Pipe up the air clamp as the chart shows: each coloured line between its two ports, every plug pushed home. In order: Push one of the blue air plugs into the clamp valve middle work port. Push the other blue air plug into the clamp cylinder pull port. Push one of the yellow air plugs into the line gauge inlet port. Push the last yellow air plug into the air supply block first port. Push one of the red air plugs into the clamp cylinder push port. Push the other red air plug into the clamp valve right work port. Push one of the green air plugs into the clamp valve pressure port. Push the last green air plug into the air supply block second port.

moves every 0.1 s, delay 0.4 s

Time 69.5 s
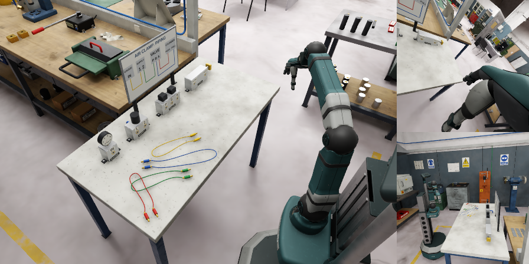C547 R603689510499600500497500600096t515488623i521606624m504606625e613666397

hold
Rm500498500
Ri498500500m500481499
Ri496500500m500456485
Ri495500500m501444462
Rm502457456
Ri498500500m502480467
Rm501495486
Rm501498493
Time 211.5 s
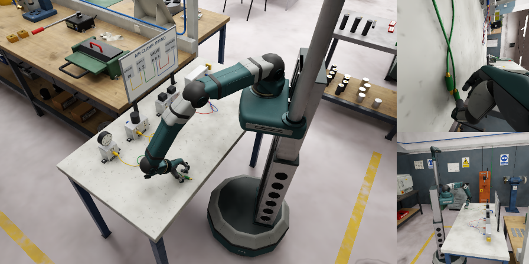C547 R485771436560577476533504594013t517527607i518566608m506543573e497659448

hold
hold
hold
hold
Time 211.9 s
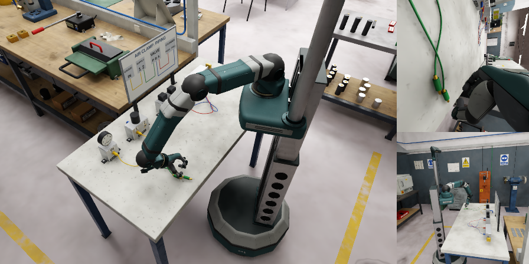C547 R484764437560576475534504594012t517528606i518566608m506543574e497653449

hold
R506510498500499500500
R510520496500498500500
R509524496500498501500
R505523498
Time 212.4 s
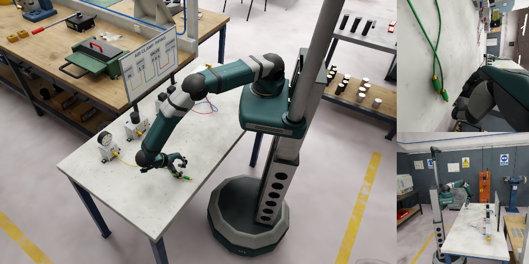C547 R484764437560576475534504594012t517528606i518566608m506543574e497654449

R502519500
R500513501
R499506500
R500502500
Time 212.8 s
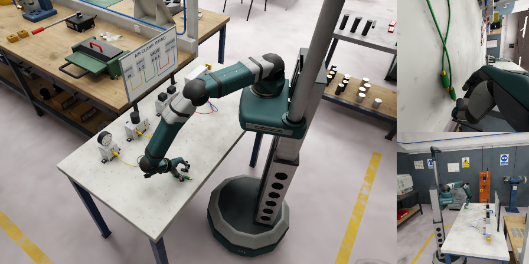C547 R487773435560576477532504595012t517528606i518566608m506543574e498660447

hold
hold
hold
hold
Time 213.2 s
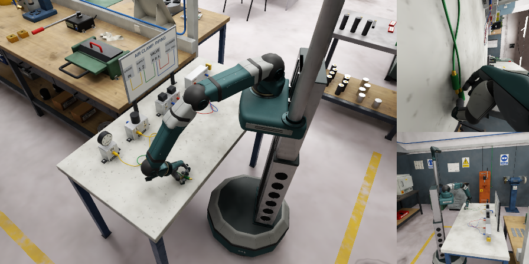C547 R487776435560577477532504595012t517528606i518566608m506543574e498664447

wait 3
R500501500t500505500i500495500
R500502500
R500502500i500495500
Ri500495500
Rt500501500i501495500
Rt500498500i501495500
Rt500500499i500497499
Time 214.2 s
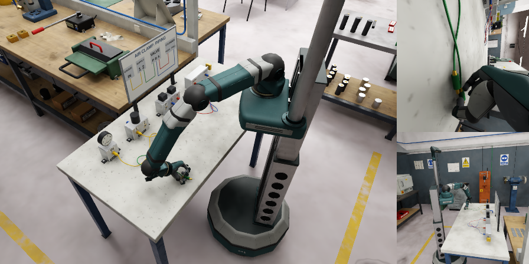C547 R487777435560577477532504595006t517531607i518563608m506543574e498664447

Rt501508495i501492495m500500498
Rt502516491i503488491m500500497
Ri503487491m500500497
Rt501510495i502490494m500500497
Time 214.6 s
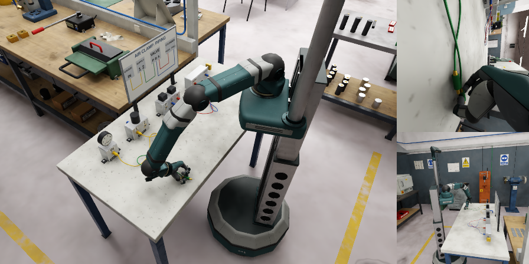C547 R487777435560577477532504595004t517531607i519558608m506543574e498664447

Rt501507496i502492495m500500497
R500498501m500500497
R500486505498500500500m500500497
R499472512493499500500
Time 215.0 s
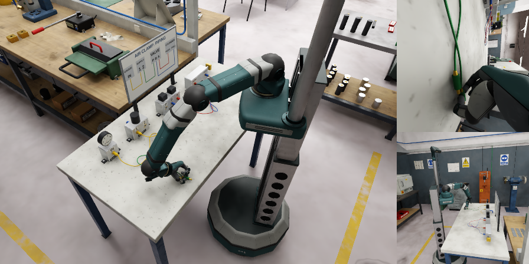C547 R487777435560577477532504595002t518533606i518558608m506543571e498664447

R497465528479492500500t500508496i501491495m500500497
R495467543466484502500t500510494i501489493m500500497
R494475550460476505500t500512493i502487492
R495483548460470509500t501514492i503486491m500501498
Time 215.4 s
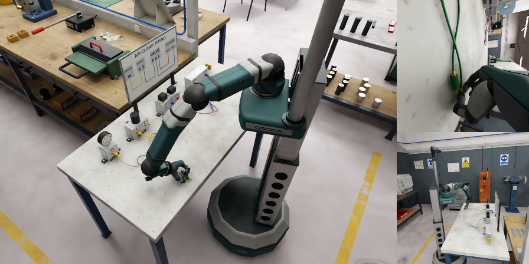C547 R487773436560576475532506595002t519534606i519558608m506543567e497656449

R495488542464465513500t501516490i504484489
R495490538469461515500t502518489i502482487
R496492535475458517500i503482488m500501499
R497494533480456519500
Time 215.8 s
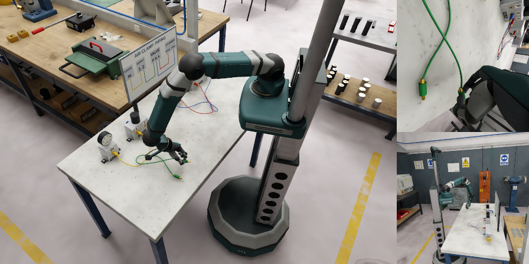C547 R485761454566562457506552585002t518534606i519558608m506543564e494632468

R497495531485455520500
R497495531490453520500
R498495531494452520500
R499495532499452520500
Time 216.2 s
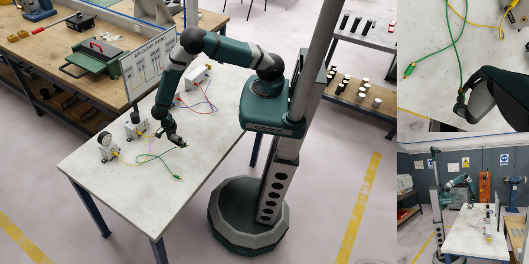C547 R483757472573562472452577543003t519534606i518558608m506545563e497620483

R499496534503452520500
R499498536508453520500t500517489i504484489
R498499539513453519500t499513492i503488493m500500499
R497500543518455519500t498509494i502491495
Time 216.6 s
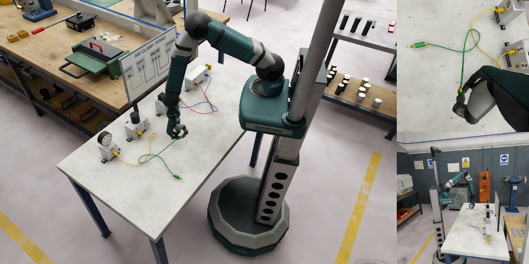C547 R481755487559580510421560487003t520534607i518558607m506545562e501612490

R494503548522459517500t498510494i501490494
R490506550524466515500t500512493i499488492
R487509543518479510500t502513492i502485490m500500501
R487509531511491505500t503515491i504483489
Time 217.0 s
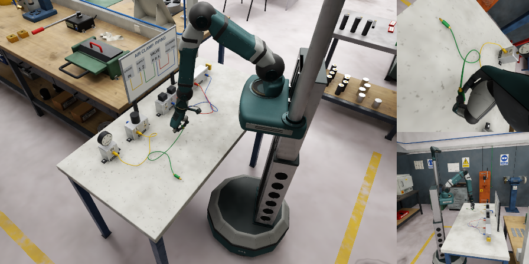C547 R478755503513587548432543441002t519534606i521558608m506545562e504609497

R491506517t502517489i504482487
Rt502516490i504483489
Rt501514491i503485490
R500500501t500510494i502489493m500500499
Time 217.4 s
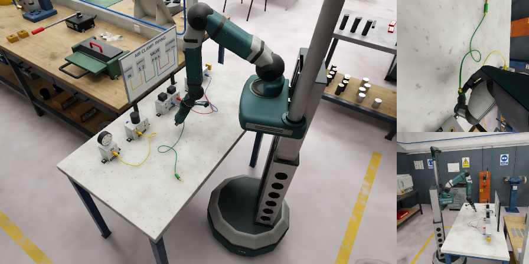C547 R472757522475569568451551430003t517534606i518558608m506545562e501616507

Rt500506496i502492495
hold
hold
R500500500
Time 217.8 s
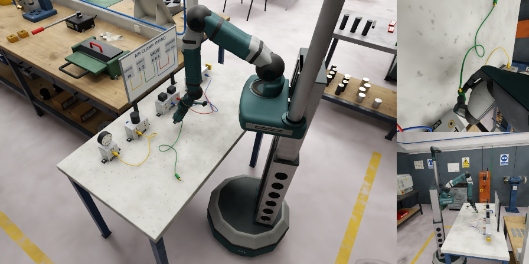C547 R471758525473567569451552430003t518534606i519558608m506545563e500617508

hold
hold
R497505510501500499500
R494511520502501498500
